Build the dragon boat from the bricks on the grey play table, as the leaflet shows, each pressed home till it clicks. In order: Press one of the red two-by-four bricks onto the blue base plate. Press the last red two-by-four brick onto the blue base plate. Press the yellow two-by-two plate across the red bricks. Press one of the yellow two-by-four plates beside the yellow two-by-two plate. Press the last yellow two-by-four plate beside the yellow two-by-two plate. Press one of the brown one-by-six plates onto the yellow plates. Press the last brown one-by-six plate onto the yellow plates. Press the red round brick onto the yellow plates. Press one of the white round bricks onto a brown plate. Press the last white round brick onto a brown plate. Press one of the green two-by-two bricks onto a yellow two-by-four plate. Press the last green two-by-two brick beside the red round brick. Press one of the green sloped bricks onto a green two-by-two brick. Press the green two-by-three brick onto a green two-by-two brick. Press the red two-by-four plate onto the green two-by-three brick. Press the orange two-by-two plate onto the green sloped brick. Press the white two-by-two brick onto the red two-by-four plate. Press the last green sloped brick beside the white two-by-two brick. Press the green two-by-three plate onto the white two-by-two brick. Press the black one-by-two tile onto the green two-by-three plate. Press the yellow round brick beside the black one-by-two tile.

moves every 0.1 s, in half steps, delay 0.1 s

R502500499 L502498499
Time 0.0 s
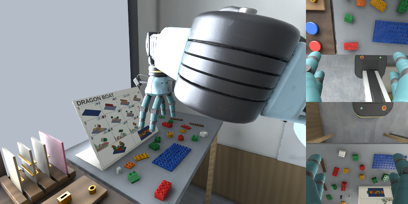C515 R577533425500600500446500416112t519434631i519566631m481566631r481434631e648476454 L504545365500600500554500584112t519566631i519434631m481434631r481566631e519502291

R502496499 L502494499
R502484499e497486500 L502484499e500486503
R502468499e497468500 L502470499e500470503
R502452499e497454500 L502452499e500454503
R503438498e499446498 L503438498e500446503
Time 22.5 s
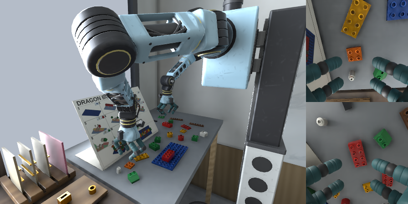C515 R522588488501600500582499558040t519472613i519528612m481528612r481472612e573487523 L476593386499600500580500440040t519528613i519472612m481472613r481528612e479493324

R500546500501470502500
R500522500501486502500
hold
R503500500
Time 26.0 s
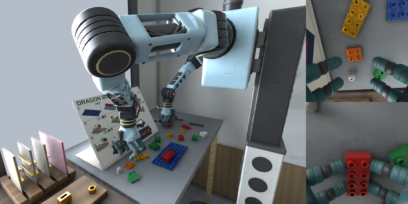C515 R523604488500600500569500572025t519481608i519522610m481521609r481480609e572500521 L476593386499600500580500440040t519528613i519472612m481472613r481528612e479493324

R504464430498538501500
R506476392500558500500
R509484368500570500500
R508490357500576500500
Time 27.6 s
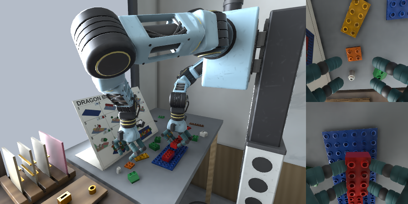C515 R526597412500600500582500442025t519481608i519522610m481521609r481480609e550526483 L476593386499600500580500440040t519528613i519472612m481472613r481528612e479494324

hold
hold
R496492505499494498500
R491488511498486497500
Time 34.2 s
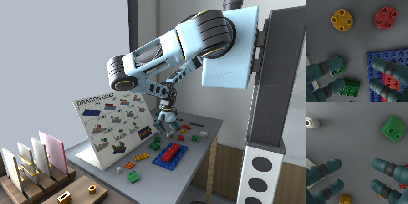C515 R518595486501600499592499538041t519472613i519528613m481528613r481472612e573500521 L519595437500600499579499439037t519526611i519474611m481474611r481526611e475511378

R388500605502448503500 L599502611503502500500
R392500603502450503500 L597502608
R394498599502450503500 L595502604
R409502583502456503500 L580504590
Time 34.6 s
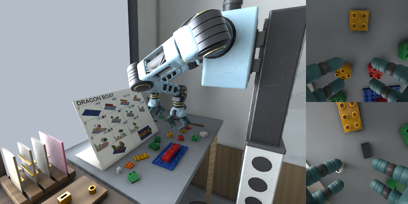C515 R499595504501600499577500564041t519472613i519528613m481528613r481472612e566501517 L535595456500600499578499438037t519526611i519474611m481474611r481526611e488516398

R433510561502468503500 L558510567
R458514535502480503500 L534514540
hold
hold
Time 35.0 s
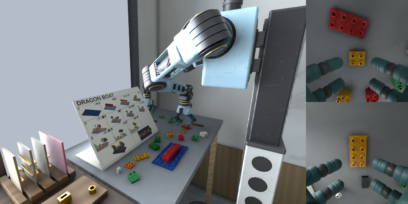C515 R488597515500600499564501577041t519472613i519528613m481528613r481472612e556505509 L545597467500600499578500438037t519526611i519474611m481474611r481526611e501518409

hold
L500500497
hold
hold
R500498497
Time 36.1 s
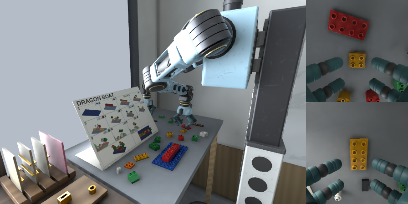C515 R488597515500600500563500577041t519472613i519528613m481528613r481472612e555506508 L545597467500600500578500438037t519526611i519474611m481474611r481526611e502518409

L499526496
L499538496
L501540494
L500536497
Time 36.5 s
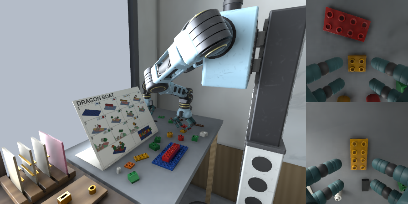C515 R488597515500600500563500577041t519472613i519528613m481528613r481472612e555506508 L545602467500600499578500437037t519526611i519474611m481474611r481526611e503520409

L500528497
hold
hold
hold
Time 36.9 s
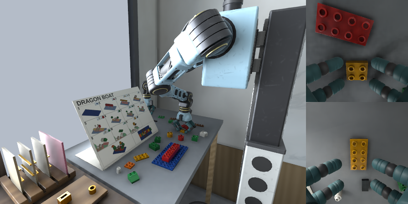C515 R488597515500600500563500577041t519472613i519528613m481528613r481472612e555506508 L545606467500600500578500437037t519526611i519474611m481474611r481526611e505522409

L500500497
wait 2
Lt500490498i500510498m500510498r500490498
hold
Li500509499r500491499
Lt500499499i500503499m500506499r500494499
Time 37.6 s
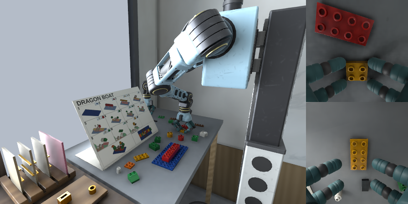C515 R488597515500600500563500577041t519472613i519528613m481528613r481472612e555506508 L545607467500600500578500437024t519520610i519479610m481479610r481521610e505522409

Lt500498499i500503498m500503498r500497498
Lt500496498i500506497m500506497r500495497
L500500497i500507496m500506496r500494496
L500496497t500495498m500507496r500493496
L499484496t500495497i500508495m500508495
L497466490i500509495r500492495
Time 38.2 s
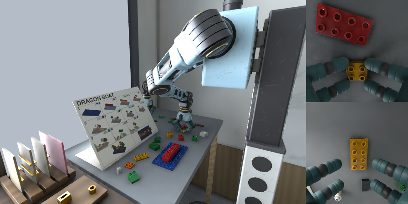C515 R488597515500600500563500577041t519472613i519528613m481528613r481472612e555506508 L545606467500600500578500437020t519518609i519482609m481482609r481518609e505522409

L487458468500498500500t500494496i500509494m500509494r500491494
L473460431500496500500
L458470397500492500500t500493496i500511494m500510494r500490494e413490430
L449476374499490498500i500511493m500511493r500489493
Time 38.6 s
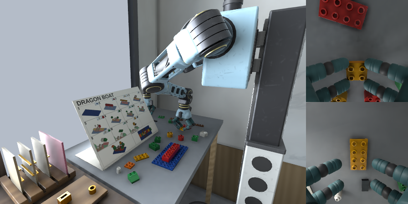C515 R488597515500600500563500577041t519472613i519528613m481528613r481472612e555506508 L542600461500600500579501438020t519517609i519482609m481482609r481518609e498519406

L445480365499490498500
L444482360497490500500t500492495i500513492m500512492r500488492
L444484358497490500500
L443484359497490500500
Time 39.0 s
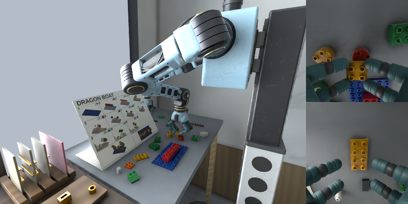C515 R488597515500600500563500577041t519472613i519528613m481528613r481472612e556506508 L533596438500600501582500443020t519517609i519482609m481482609r481518609e483517390

L444484360497490500500
L447484365498492501500
L456490384498492501500
L467500413
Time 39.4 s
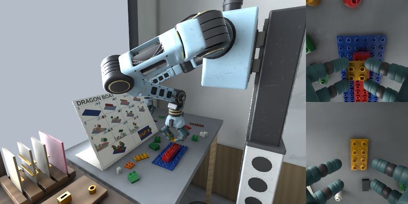C515 R488597515500600500563500577041t519472613i519528613m481528613r481472612e556506508 L524594416500600501585500447020t519517609i519482609m481482609r481518609e473511369

L480508445497496500500
hold
L497504490
hold
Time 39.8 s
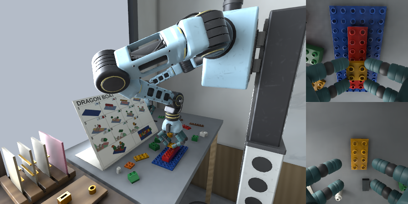C515 R488597515500600500564500577041t519472613i519528613m481528613r481472612e556506508 L520594407501600501586500449020t519517609i519482609m481482609r481518609e472508357

L502500499498500501500
hold
hold
R500518507i500499500 L502508499500502500500
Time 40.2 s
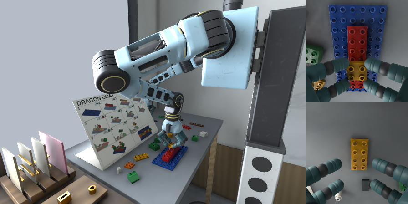C515 R488597515500600500563500577041t519472613i519528613m481528613r481472612e556506508 L520595407500600500586500449020t519517609i519482609m481482609r481518609e472508357

R499536513500502500500t500503498i500495498m500495498r500505498 L502516499
R498546511t500502498i500498498m500498498r500501498 L503520498
R499540506t500504498i500494497m500494497r500506497 L503520498502502499500
R501526502t500500499i500501500m500501500r500499500 L502516499
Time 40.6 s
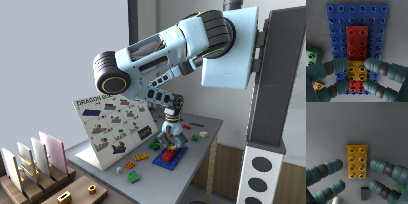C515 R487602517500600500564500577036t519473611i519526611m481526612r481474611e553510504 L520597407500600500586500448020t519517609i519482609m481482609r481518609e472509357

Rt500499500m500501500 L502514499
L502512499
L502514499
Ri500501500m500501500 L502514499
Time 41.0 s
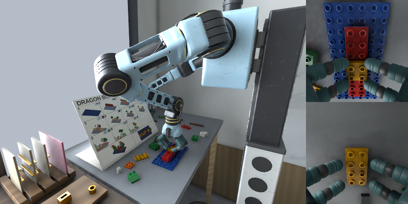C515 R487605517500600500564500577036t519474611i519526611m481526611r481474611e552512501 L520599406501600500585500448020t519517609i519482609m481482609r481518609e472510357

L502516499i500513491m500513492
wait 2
L502506499
L502500499
hold
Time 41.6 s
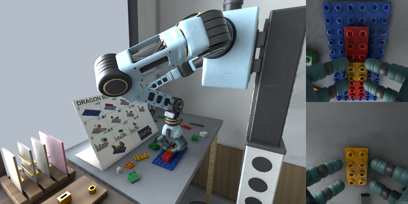C515 R487605517500600500564500577037t519474611i519527611m481527611r481473611e552512501 L520600406501600501585500448020t519517608i519482609m481482609r481518609e473510357

hold
hold
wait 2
R503496498
hold
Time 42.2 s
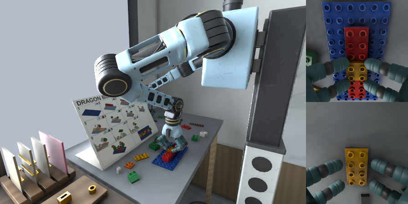C515 R487605517500600500564500577037t519474611i519527611m481527611r481473611e552512501 L520600406501600500585500448020t519517609i519482609m481482609r481518609e473510357

hold
hold
R503498498t500504498i500496498m500496498r500504498 Lt500494496i500510494m500510494r500490494
Rt500510498i500490498m500490498r500510498 Lt500498499i500504498m500503498r500497498
Rt500511499i500490498m500490498 Lt500501500i500499500m500499500r500501500
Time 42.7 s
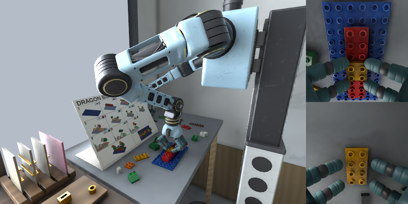C515 R487605517500600500564500577036t519474610i519526611m481526611r481474611e552512502 L520600406501600500585500448020t519517609i519482609m481482609r481518609e473510357

Rt500512500i500490499m500489499r500511499 Lt500504500i500496500m500496500r500504500
Rt500501500i500497499m500498499r500503499 Lt500506500i500494500m500494500r500506500
Rt500503498i500493497m500494497r500507497 Lt500509503i500491503m500490503r500509503
Lm500493503
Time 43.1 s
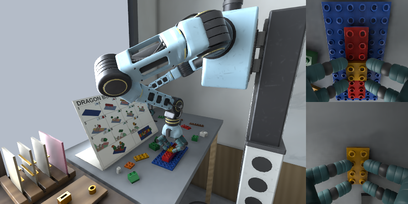C515 R487605517500600500564500577014t519486610i519516609m481516609r481485609e552512502 L520600406501600500585500448026t519521609i519479609m481479609r481521609e473510357

Rt500504498i500494497m500494497r500506497 Li500496502
Ri500493497m500493497
Rt500505497i500492496r500507496
Rm500492496r500508496
Rt500506496i500491495m500491495r500509495 L502496499
L502492499
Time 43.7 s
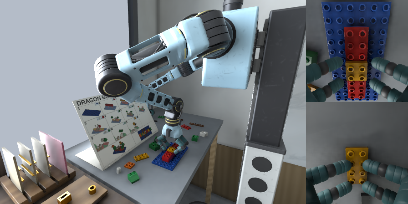C515 R487605517500600500564500577014t519485609i519515609m481515609r481485609e552512502 L520600406501600500585500448038t519527612i519473612m481472612r481527612e473510357

R502496499t500507496i500490494m500490494r500510494 L500484500
R503488498 L500478500501498502500
R506474495500502500500t500507495i500489492m500489492r500511492 L496472498500488500500
R515460487500506500500 L489470495500472500500
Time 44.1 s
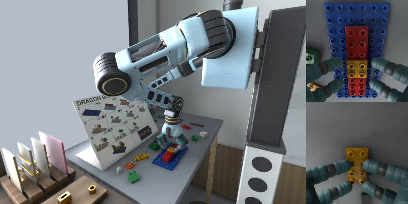C515 R487605517500600500564500577014t519485609i519516609m481516609r481485609e553512502 L520598406501600501585500448038t519527612i519473612m481472612r481527612e472509357

R542460462500518500500t500508495i500487491m500487491r500512492e542454561 L475478493500444500500
R574468435500532500500 L463488492500418500500
R599478412500544500500 L451498491498398501500
R612486399497548500500 L446500490498386501500
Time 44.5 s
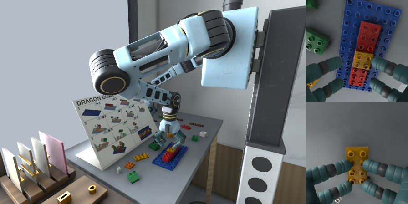C515 R492599512499600501570500571014t519485609i519516609m481516609r481485609e559505512 L516594406501600501596500473038t519527612i519473612m481472612r481527612e472508351

R616488394497550500500 L446502490498382501500
R617490392496552498500 L443502489500382500500
R615490390498552497500 L443502489500382500500
R609492387498554497500 L443502489501382502500
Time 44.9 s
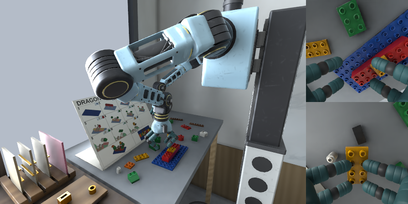C515 R511596495499600501588501548014t519485609i519515609m481515609r481485609e570500520 L507594404501600500592499539038t519527612i519473612m481472612r481527612e474509342

R593490376499554498500e511512502 L446502490500382503500e509496469
R575490367499556498500e490524490 L445502488500382503500
R548490357497556500500e463536472 L446502490500382500500
R523490350497554500500e440546454 L444502491500382500500
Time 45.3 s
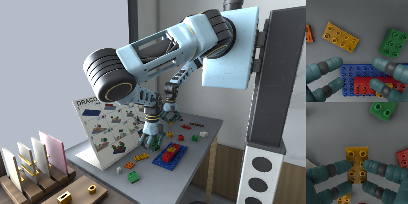C515 R527595475499600501598501519014t519485609i519515609m481515609r481485609e574501521 L497595403500600500546500589038t519527612i519473612m481472612r481527612e477508336

R503490347499552498500 L446500490500386500500
R493490347499552498500 L449502490500392500500
R488490346499552498500 L460508492500412503500
R486490347498552501500 L472514495500436503500
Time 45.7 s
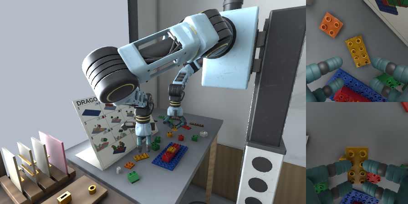C515 R529593450500600501599500488014t519485609i519515609m481515609r481485609e562510512 L488595401501600500480500598038t519527612i519473612m481472612r481527612e478508332

R487490352498550501500 L486512498500464503500
R487492362498546501500 L494506499
R491500391498536501500 L500502500500496500500
R494508423498526501500
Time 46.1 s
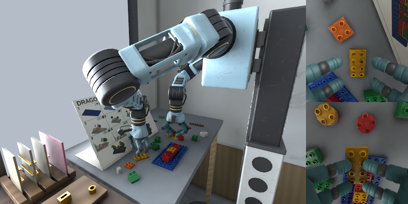C515 R526592425501600501591500459014t519485609i519515609m481515609r481485609e552520494 L484597400500600500453500588038t519527612i519473612m481472612r481527612e479509331

R498508460
R500504483
hold
hold
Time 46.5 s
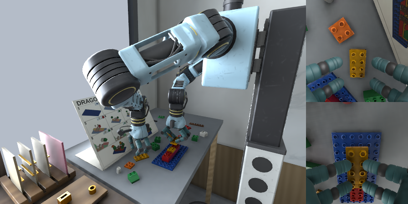C515 R525593415501600500586500449014t519485609i519515609m481515609r481485609e549523486 L484597400500600500452500588038t519527612i519473612m481472612r481527612e479509332

R503500500
L502498499
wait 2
R502502503 L504498502
hold
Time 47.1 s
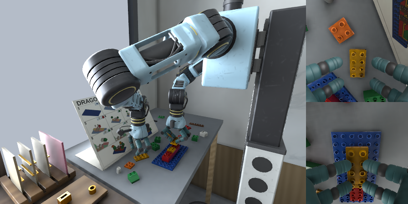C515 R525593415500600500586500449014t519485609i519515609m481515609r481485609e549523486 L484597400500600500453500588038t519527612i519473612m481472612r481527612e479509331

L504498502
hold
hold
R501506502 L504518502t500499499i500502499m500502499r500498499
R501514502 L502538503t500496499i500505498m500505498r500495498
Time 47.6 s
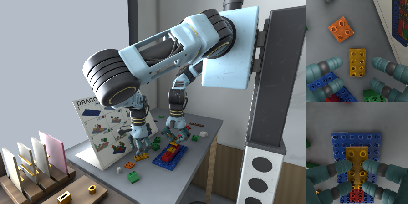C515 R525594415500600500586500449014t519485609i519515609m481515609r481485609e549523486 L484597400500600500453500588038t519527612i519473612m481472612r481527612e479509332

R501520502 L504546502t500499499i500502499m500502499r500498499
R503520500i500487490m500487490r500513491 L502542503t500501500i500499500m500499500r500501500
R503514500 L503526500m500498500
R502510499
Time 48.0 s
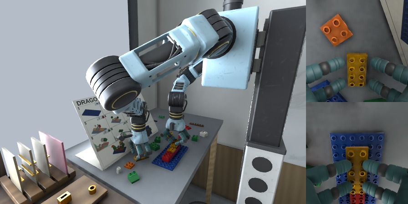C515 R525597415500600500586500449014t519485609i519515609m481515609r481485609e550524485 L484604401500600500453500588035t519526611i519475611m481474611r481525611e479512334

R502506499
R502504499
R503508500
R503514500
R503518500
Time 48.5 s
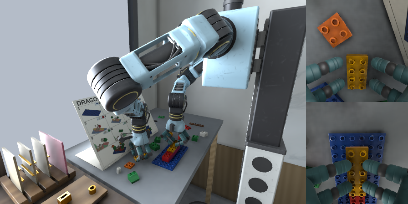C515 R525598415500600500586500449014t519485609i519515609m481515609r481485609e550525485 L484605401500600500453500588037t519527611i519473611m481474611r481527611e479513334

R503522500499500498500
hold
Rt500509494i500487492m500487492
R503508500
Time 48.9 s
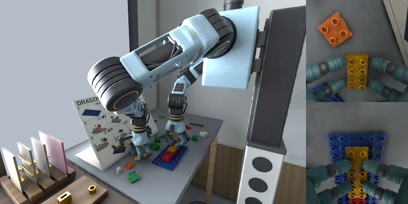C515 R525599415500600499586499449014t519485609i519515609m481515608r481485609e550525485 L484605401500600500453500588037t519527611i519473611m481474611r481527611e479513334

R503500500
hold
hold
R503500500
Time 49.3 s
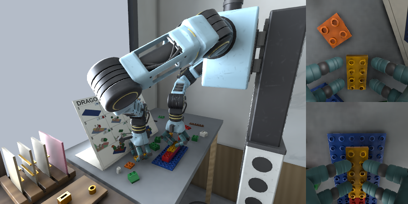C515 R525599415501600499586499449014t519485609i519516609m481515609r481485609e550525485 L484605401500600500453500588037t519527611i519473611m481474611r481527611e479513334

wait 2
Rt500504497i500493496m500493496r500507496 Lt500490498i500510498m500510498r500490498
Rt500500499i500500499m500500499r500500499
Rt500498500i500502500m500502500r500498500
Rt500495500i500505500m500505500r500495500 Lt500494499i500506499m500506499r500494499
Rt500490501i500510501m500510501r500489501 Lt500495500i500505500m500505500r500495500
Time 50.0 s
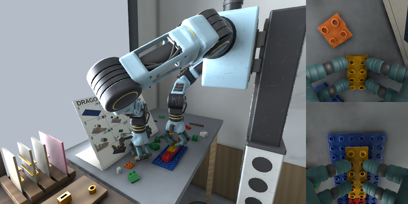C515 R525599415501600499586499449015t519485609i519516609m481516609r481485609e550525485 L484605401500600500453500588020t519518609i519482610m481482609r481518609e479513334

Rt500489503i500511503m500511503r500489503 Lt500495500i500505500m500505500r500495500
Lt500501500i500505500m500503500r500495500
Lt500497498i500505497m500505497r500496497
Lt500494495i500509493m500509493r500491493
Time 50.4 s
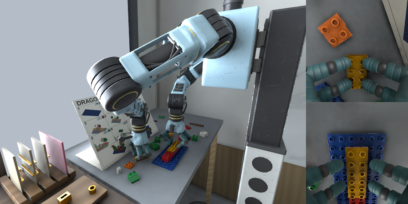C515 R525599415501600499586499449036t519474611i519526611m481526611r481474611e550525485 L484605401500600500453500588014t519515610i519484610m481485610r481515610e479513334

Lt500491494i500512490m500512490r500487490
R503498500
R503494500
R503488500e492490503 L503498500
R501480502 L503496500
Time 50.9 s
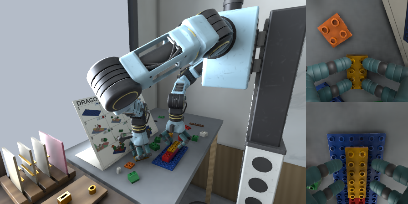C515 R525599415501600499586499449039t519473612i519528612m481527612r481473612e550525485 L484605401500600500453500588014t519515609i519485610m481485610r481515610e479513334

R503474508500504500500 L503484500500506500500
R505470521500508500500 L507468500500516500500
R511474553500520500500 L517460500500538500500
R519484595500536500500 L530462498500566500500e492476496
